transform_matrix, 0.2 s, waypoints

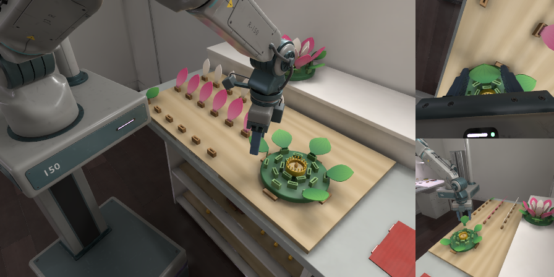R 461 302 107, -3 -2 -100, -29 96 -2, 57. Base. Camera 689 -186 549, -48 61 -63, 79 61 -2
matrix: -0.956 -0.293 -0.028 0.461 -0.293 0.956 -0.025 0.302 0.034 -0.016 -0.999 0.107; gripper: 0.057
base: 0.000 0.000 0.000

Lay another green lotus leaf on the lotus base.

matrix: -0.956 -0.293 -0.024 0.463 -0.292 0.956 -0.024 0.302 0.030 -0.016 -0.999 0.097; gripper: 0.053
